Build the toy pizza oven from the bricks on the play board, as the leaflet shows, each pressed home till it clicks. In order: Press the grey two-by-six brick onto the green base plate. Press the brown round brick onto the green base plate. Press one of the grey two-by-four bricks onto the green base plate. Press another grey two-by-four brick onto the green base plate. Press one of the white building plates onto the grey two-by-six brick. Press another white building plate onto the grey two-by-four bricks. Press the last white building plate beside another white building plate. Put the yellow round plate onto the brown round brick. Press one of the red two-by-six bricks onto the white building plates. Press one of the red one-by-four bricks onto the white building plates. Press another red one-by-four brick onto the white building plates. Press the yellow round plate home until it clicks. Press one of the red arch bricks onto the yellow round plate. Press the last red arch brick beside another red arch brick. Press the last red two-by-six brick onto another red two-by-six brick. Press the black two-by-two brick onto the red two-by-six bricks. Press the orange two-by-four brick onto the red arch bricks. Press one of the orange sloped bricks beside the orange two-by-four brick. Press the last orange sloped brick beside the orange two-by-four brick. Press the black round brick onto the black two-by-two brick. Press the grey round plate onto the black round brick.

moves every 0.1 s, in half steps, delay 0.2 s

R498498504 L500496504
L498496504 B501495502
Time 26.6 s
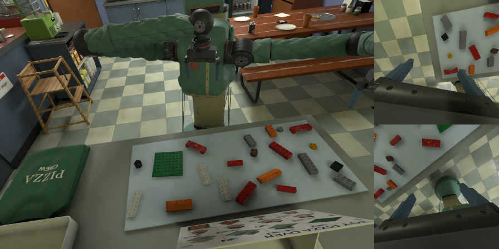C542 R511608441500600500404500528110e390570473 L648616383500600500404500527110e698603491

B502482508
B504466515
R489496505 B506456520
B507454521
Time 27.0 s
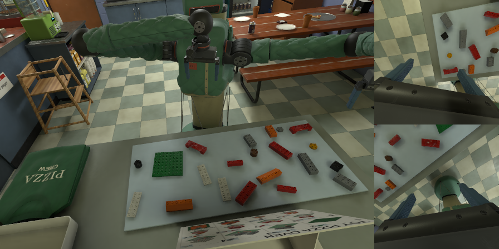C542 R509609442499600501403499526110e387571473 L647617386500600500403499526110e696603493

B505460517
B502477509
hold
hold
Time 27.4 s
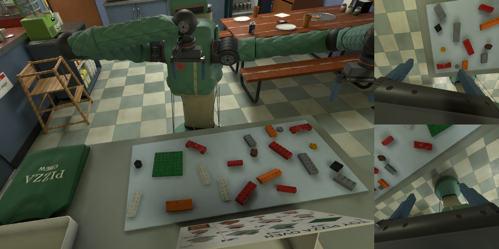C542 R496608444501600500402500521110e376571468 L637614395501600500402501521110e683602505

hold
hold
hold
hold
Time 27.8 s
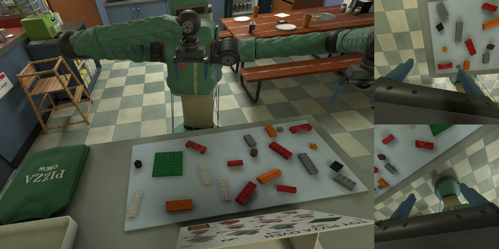C542 R499608444499600500402499521110e376570467 L640617395499600500402499520110e681603507

hold
hold
hold
hold
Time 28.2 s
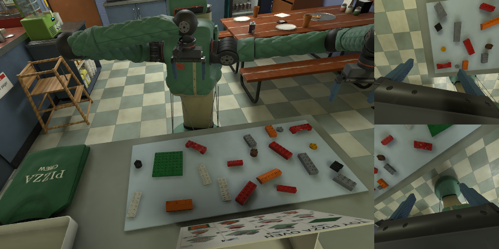C542 R497608444500600500402500521110e374571468 L638615396500600500402500521110e681603507

R495496503
R495488503e507496493 L497484504e497482493
R497472504e508480491 L499470504e497468493
R499454504e510464492 L499454504e497450493
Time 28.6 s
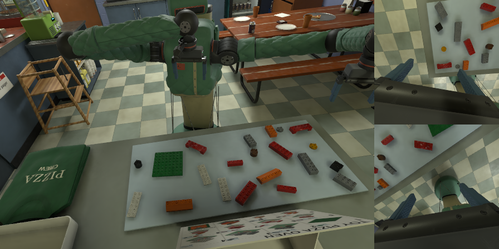C542 R497608444500600500402500521110e375571467 L638615396500600500402500521110e681603507

R499446504e509458494 L497446504e495444493
R500442502e509458494 L497440504e494442491
R498446502e509460494 L498446502e496446491
R498452502e507462493 L498452502e495448493
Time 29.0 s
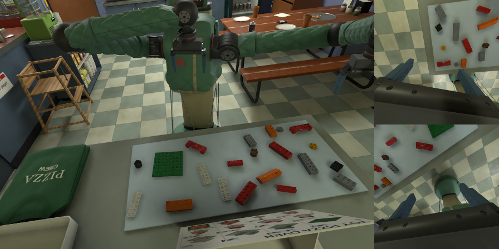C542 R497599444500600500402500521110e375563468 L638606396500600500402500521110e681595507

R497458504e507464493 L500456502e497452493
R499460504e508464491 L499456504e497452493
R499468504e506468491 L499466504e499456496
R499484504
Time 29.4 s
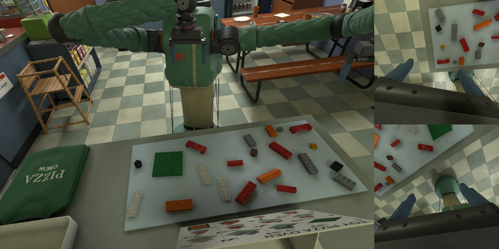C542 R497589444500600500402500521110e375554468 L638597395500600500402500521110e681586506

hold
hold
hold
hold
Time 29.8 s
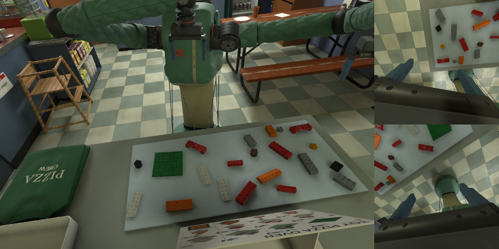C542 R497587444500600500402500521110e375549467 L639594396500600500402500521110e681582507

R477496506500504500500 L490512500500498500460
R454496507500510500500 L483534493500494500460e495506483
R427496509500514500500 L472558485500490500460
R412498512500518500500 L467572480500486500460
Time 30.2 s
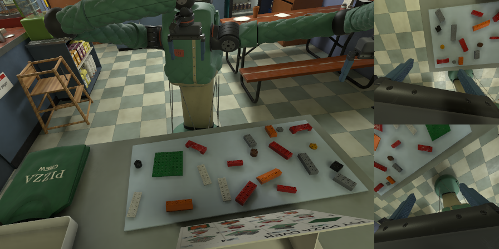C542 R495587444500600500403500523110e373549468 L638596395500600500402500520110e681582507

R400498513500520500500e424514549 L464584475498486500466
R395498515500522500500e420514556 L464590475498484500500
R391496516500524500500e419516562 L462596474500484500500
R389496516500524500500e421522564 L462598474500484500500
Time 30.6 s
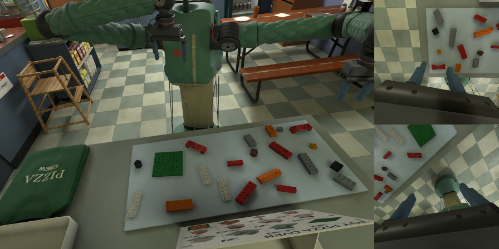C542 R477587446500600500406500535110e359551477 L631613390500600500401500510050e681584504

R388496513500524500500e424524567 L460596474498484500500
R390498514500522500500e428528568 L462596474498484502500
R387496515500522500500e432530570 L461596472500486502500
R391498516500522500500e437528572 L462594474500488500500
